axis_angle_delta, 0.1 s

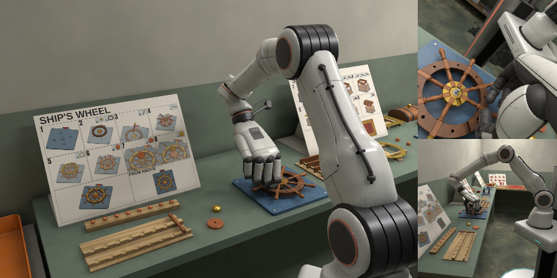R 365 -392 33, 0 0 -100, -78 62 0, 1, tips 25 50 155, 26 84 157, 9 61 105, -14 58 93, -31 56 83. Base. Camera 81 583 603, 39 -84 -38, -91 -42 -1

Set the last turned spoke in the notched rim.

position: 0.5 0.2 2.3; rotation: 0.01 0.00 1.00 4.3; gripper: 0.1; thumb: 0.0 0.0 0.0; index: 0.0 0.0 0.0; middle: 0.0 0.0 0.1; ring: 0.0 0.0 0.0; little: 0.0 -0.1 0.1
base: 0.0 0.0 0.0
